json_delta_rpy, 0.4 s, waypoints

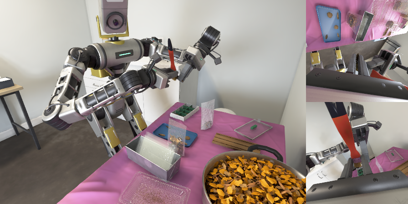R 434 -26 326, 6 100 -7, 96 -8 -25, 25. L 458 7 296, -25 -60 -76, 10 -79 60, 8. Base. Camera 845 -591 520, -62 66 -42, 74 67 -4

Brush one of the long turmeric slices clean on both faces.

{"right": {"position": {"x": 1.0, "y": -2.6, "z": 1.9}, "grip": 0.14}, "left": {"position": {"x": 0.0, "y": 0.0, "z": 0.1}}, "base": {"forward": 0.1, "left": 0.0, "turn_left": 0.0}}
